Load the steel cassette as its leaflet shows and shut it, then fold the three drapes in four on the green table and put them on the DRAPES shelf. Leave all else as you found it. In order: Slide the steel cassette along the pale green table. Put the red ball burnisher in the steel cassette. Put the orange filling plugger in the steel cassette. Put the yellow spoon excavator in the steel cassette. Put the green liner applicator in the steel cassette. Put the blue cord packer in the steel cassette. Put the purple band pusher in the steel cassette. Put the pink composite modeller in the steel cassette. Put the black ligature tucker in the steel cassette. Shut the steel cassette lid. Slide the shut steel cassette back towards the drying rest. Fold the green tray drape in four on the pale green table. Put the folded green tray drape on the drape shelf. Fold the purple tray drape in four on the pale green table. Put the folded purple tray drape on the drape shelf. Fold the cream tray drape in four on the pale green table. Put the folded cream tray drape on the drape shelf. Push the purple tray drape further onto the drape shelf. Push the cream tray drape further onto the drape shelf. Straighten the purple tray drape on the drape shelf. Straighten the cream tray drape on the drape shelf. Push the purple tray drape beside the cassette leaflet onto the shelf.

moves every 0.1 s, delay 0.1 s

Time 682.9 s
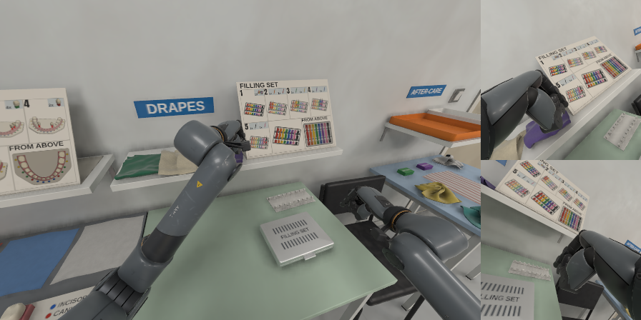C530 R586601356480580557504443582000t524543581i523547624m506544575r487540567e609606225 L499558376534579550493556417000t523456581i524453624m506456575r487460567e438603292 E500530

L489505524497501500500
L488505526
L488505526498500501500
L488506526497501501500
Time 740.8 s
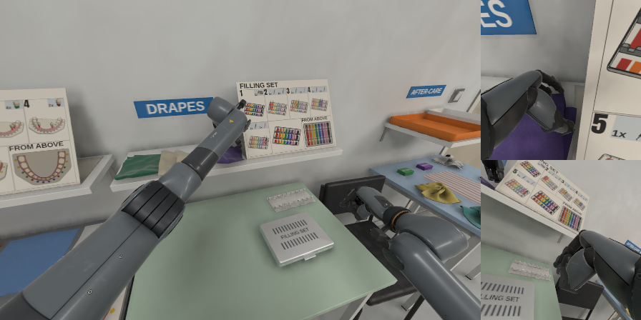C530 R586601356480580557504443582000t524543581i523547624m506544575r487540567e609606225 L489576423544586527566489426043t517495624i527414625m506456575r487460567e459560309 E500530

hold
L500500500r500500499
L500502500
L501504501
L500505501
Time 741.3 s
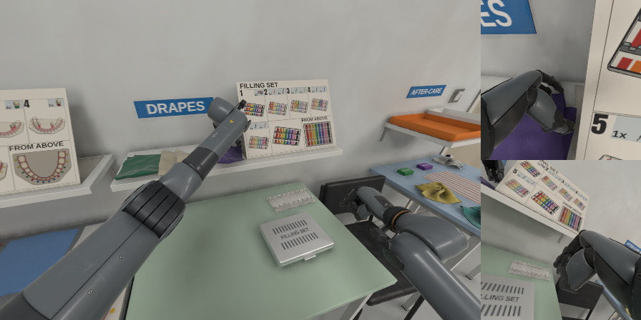C530 R586601356480580557504443582000t524543581i523547624m506544575r487540567e609606225 L489577424544586527566489426043t517495624i527413625m506456575r487460567e459560309 E500530

L500505500
L500505500500499500500
L499505500
L499504499
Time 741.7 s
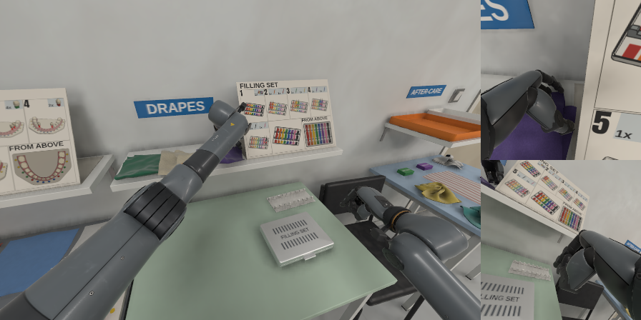C530 R586601356480580557504443582000t524543581i523547624m506544575r487540567e609606225 L489579424544586527567489426043t517495624i527413625m506456575r487460566e459561308 E500530

L499503499
L500502500
L500502500
L501502500
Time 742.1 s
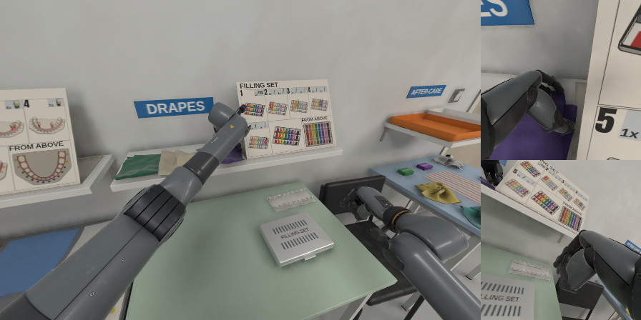C530 R586601356480580557504443582000t524543581i523547624m506544575r487540567e609606225 L489581424544586527567489427043t517495624i527413625m506456575r487460566e459562308 E500530

L500502500
hold
L500503500
L500504500
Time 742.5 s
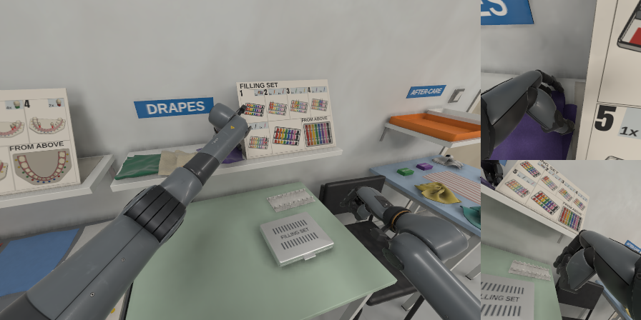C530 R586601356480580557504443582000t524543581i523547624m506544575r487540567e609606225 L489581424544586527567489426044t517495624i527413625m506456575r487460566e459562308 E500530

hold
Li500501500
hold
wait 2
L500505500500500500500
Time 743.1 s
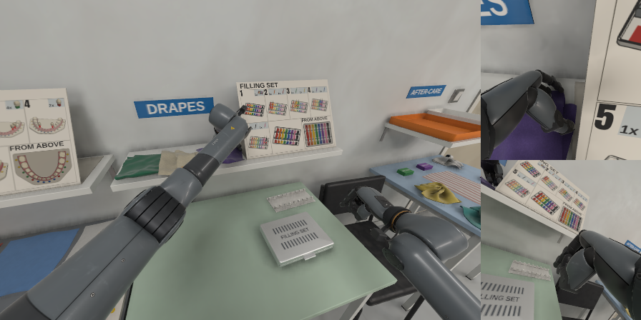C530 R586601356480580557504443582000t524543581i523547624m506544575r487540567e609606225 L489581424543586528567490426044t517494624i527413625m506456575r487460566e459563309 E500530

hold
L500505500500500500500
Li500502501
hold
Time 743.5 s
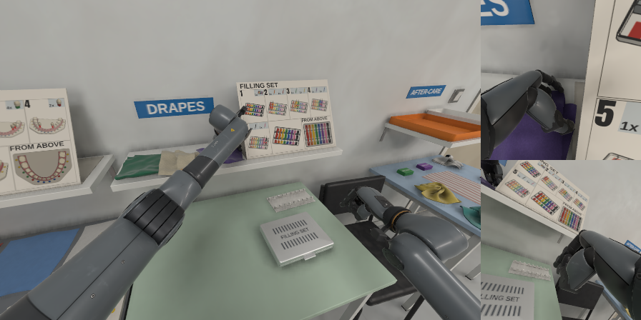C530 R586601356480580557504443582000t524543581i523547624m506544575r487540567e609606225 L489581424543585529567492426044t517495624i527412625m506456575r487460566e458565309 E500530

hold
hold
Lt500493500i499508500m500500498r500500499
Lt500486500i499514499m500500497r500500497
Lt501483499i499517498
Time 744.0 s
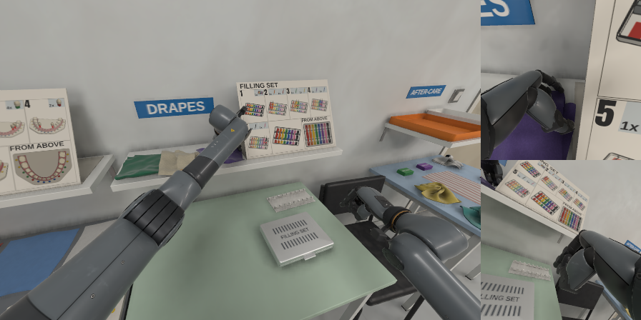C530 R586601356480580557504443582000t524543581i523547624m506544575r487540567e609606225 L489581424543585530567492426040t517492624i527414625m506456574r487460566e458565309 E500530

Li499514498m500500497r500500497
Lt500492499i499509499m500500497r500500497
Lt499496500m500500497
Lm500500497r500500497
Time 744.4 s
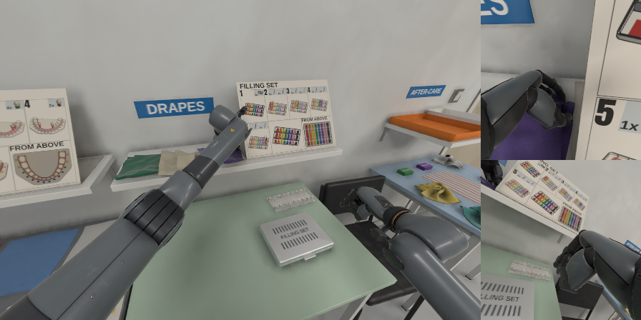C530 R586601356480580557504443582000t524543581i523547624m506544575r487540567e609606225 L489581424543585529567491426019t518479623i526430624m506456571r487460562e458565309 E500530

Lm500500497
Lr500499498
Li500500501r500499500
Lt499499500m500500501r500499502
L500504502500503501500t499500500i500498501m500500502r500500503
L500504503499507501500t499504500i501494500m500500505r500501504
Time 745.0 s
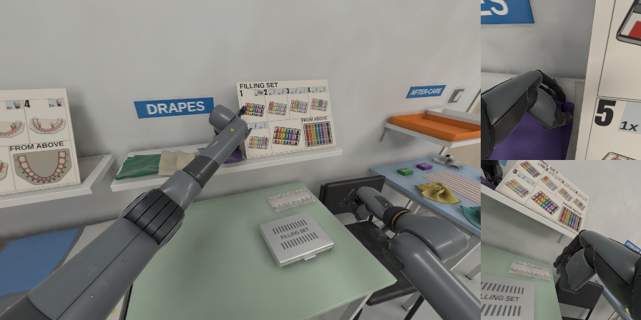C530 R586601356480580557504443582000t524543581i523547624m506544575r487540567e609606225 L489581424543585529567491426017t518478623i526431624m506456567r487459560e458564309 E500530

L500504503499509500500t499508500i501491500m500500506r500501505
L501504503500510500500t499508500i501490501m500500505
L501504503500510500500t499508500i501490501m500500503r500500503
L500503503499510500500i501491501
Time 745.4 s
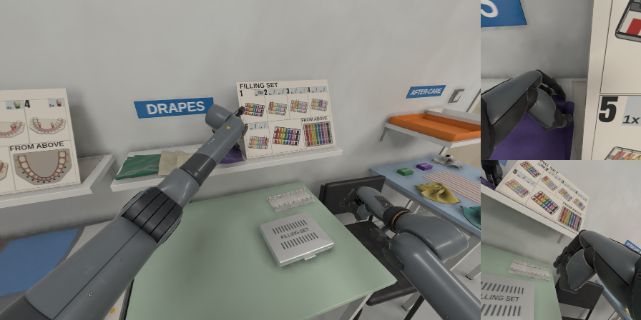C530 R586601356480580557504443582000t524543581i523547624m506544575r487540567e609606225 L490581424546586524558492419025t517483623i526426624m506456574r487460565e457564309 E500530

L500503503499510500500t500502500i501492500
L501504504499510500500t500499500i501493500
L501504503499509500500t500499500
L501503503499509499500i500496501
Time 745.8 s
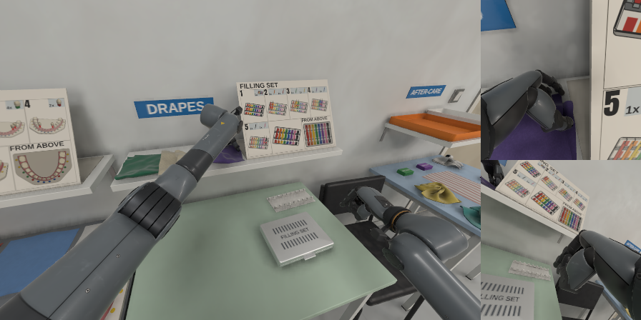C530 R586601356480580557504443582000t524543581i523547624m506544575r487540567e609606225 L490581425549586516545492411033t517487623i527420624m506456575r487460567e457560309 E500530

L501503502499507499500
Li500499501
hold
Li500501500
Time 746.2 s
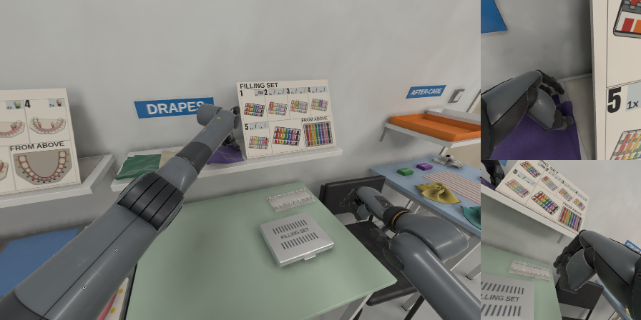C530 R586601356480580557504443582000t524543581i523547624m506544575r487540567e609606225 L491581426551585512536491407033t517487623i527417625m506456575r487460567e459555309 E500530

Li500501500
Li500502500
L500500501500500500500t500502500i500500499
hold
L500499500499500500500
L499494498
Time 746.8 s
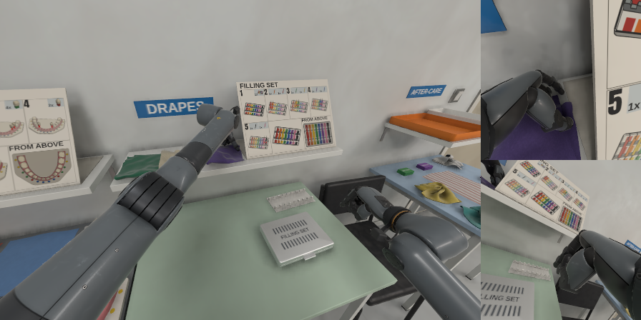C530 R586601356480580557504443582000t524543581i523547624m506544575r487540567e609606225 L491581426551585512536491407034t517488623i527418624m506456575r487460567e459555309 E500530

L497489498
L495489499
L497490499
L499493499
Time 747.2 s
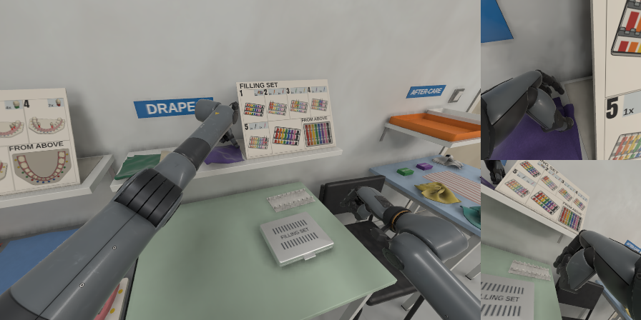C530 R586601356480580557504443582000t524543581i523547624m506544575r487540567e609606225 L490577425551585511536491407035t517488623i527418624m506456575r487460567e459553309 E500530

hold
hold
hold
L500498498501502501500t500501500
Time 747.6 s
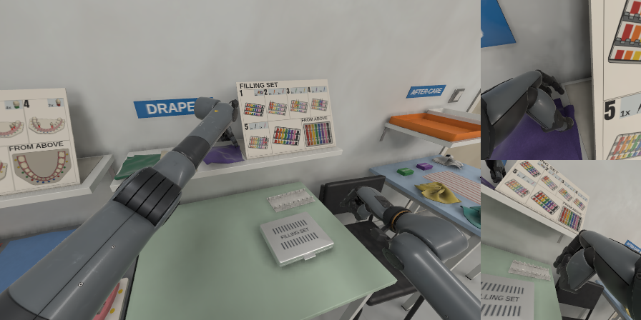C530 R586601356480580557504443582000t524543581i523547624m506544575r487540567e609606225 L489576425551586511536491407035t517488623i527418624m506456575r487460567e458553309 E500530

L498494496503503503500t500502500
L496490493505504504500
L496487491507506505500t500503500i500498500
L496484487509508507500t500502500
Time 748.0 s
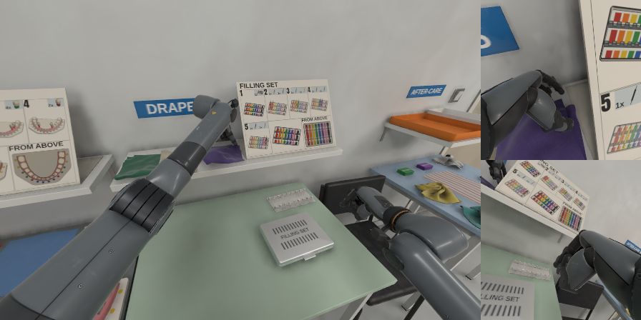C530 R586601356480580557504443582000t524543581i523547624m506544575r487540567e609606225 L488573423547587514532498405036t517490623i527418624m506456575r487460567e454559309 E500530

L495482483510509508500t500502500i500498500
L494484479510509508500t500502500i500498500
L493486477510509508500t500502500
L494487475510509508500t500503500i500497500
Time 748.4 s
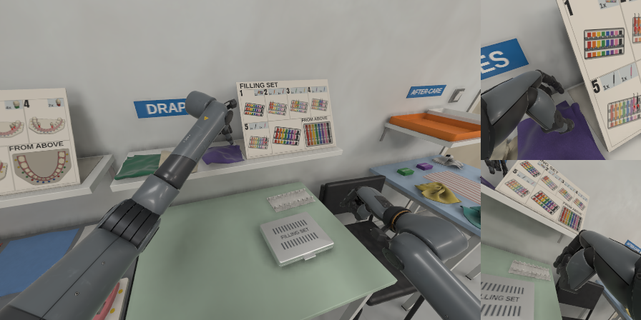C530 R586601356480580557504443582000t524543581i523547624m506544575r487540567e609606225 L486566415538590522519516403040t517492623i527415624m506456575r487460567e444571308 E500530

L494489473510509508500
L494491470510508508500t500504500i500496500
L495493467510506506500t500502500i500498500
L496496465508504504500t500506500i500495500
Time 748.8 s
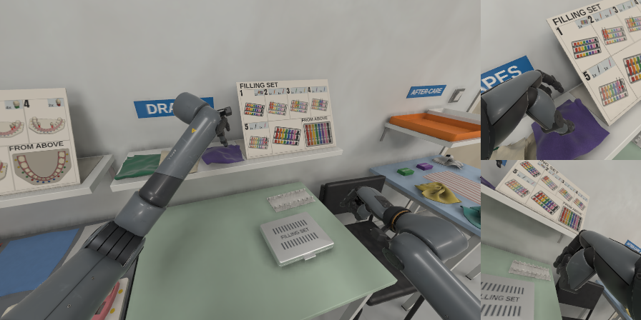C530 R586601356480580557504443582000t524543581i523547624m506544575r487540567e609606225 L483561403530589533505533406045t517496623i527412624m506456575r487460567e435582304 E500530

L498499465507502502500t500502500i500498500
L498502465506500501500t500506500i500494500
L499503464506500500500t500501500i500498500
L499505464505500500500t500506500i500494500
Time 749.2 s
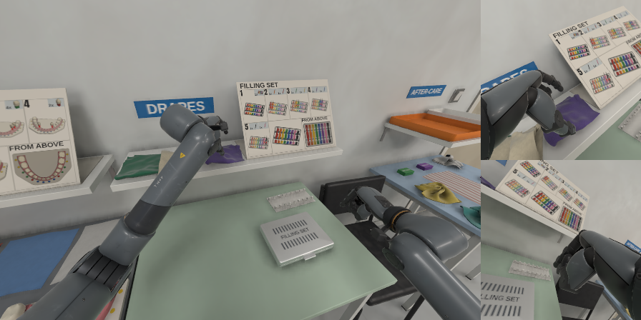C530 R586601356480580557504443582000t524543581i523547624m506544575r487540567e609606225 L482560388528586543502544410053t516501624i528407625m506456575r487460567e429593298 E500530

L499507466505499500500t500501500i500499500
L500512468505499500500t501507500i501494501
L501517469505500500500t500502500i500498500
L502521471504500500500t501506499i501494500
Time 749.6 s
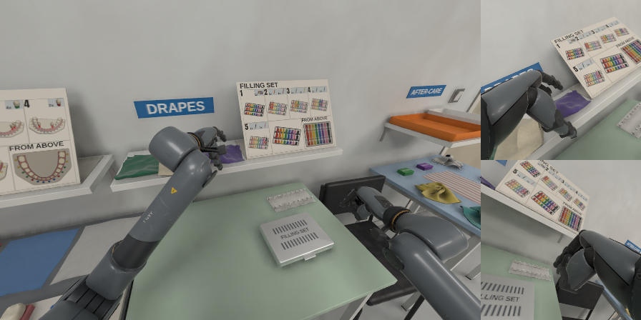C530 R586601356480580557504443582000t524543581i523547624m506544575r487540567e609606225 L481564374528582550502552415061t517506624i528401625m506456575r487460567e425603289 E500530

L503523473504499500500t500503499i500497499
L503525475503499500500t500506499i500494499
L502526476503500500500t500501500i500499500
L502528479502500500500t500503499i500498499
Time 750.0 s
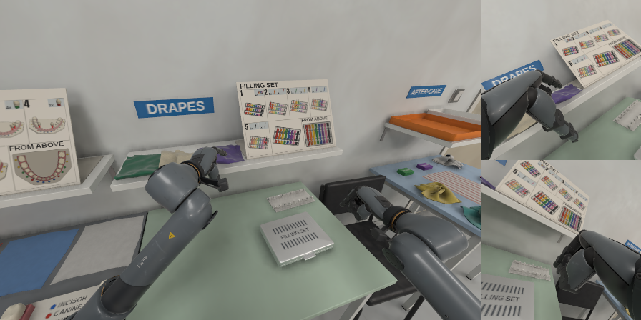C530 R586601356480580557504443582000t524543581i523547624m506544575r487540567e609606225 L482574362527579556503557418068t517511622i529396624m506456575r487460567e421614276 E500530

L501531483502500500500
L501533488e491512470
L501533491e492509472
L500529494e495507476
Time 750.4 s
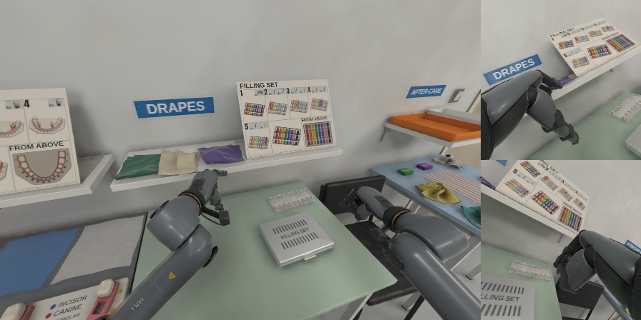C530 R586601356480580557504443582000t524543581i523547624m506544575r487540567e609606225 L483588355527577558503559420069t517513622i529399625m506456575r487460567e418620262 E500530

L500524495e497505480
L500518496
L500513497
L500507498
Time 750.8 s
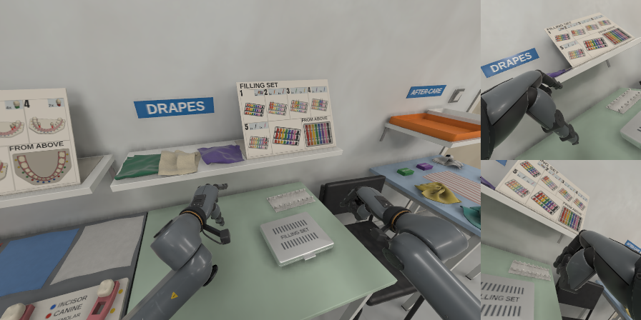C530 R586601356480580557504443582000t524543581i523547624m506544575r487540567e609606225 L483597353527577558503559420069t517513622i529399625m506456575r487460567e416623253 E500530

hold
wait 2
Rt500501503i501506502m500500501
Rt499497521i502523505m500502515r500499507 L500500500
Rt496477539i504543504m500517536r500506531
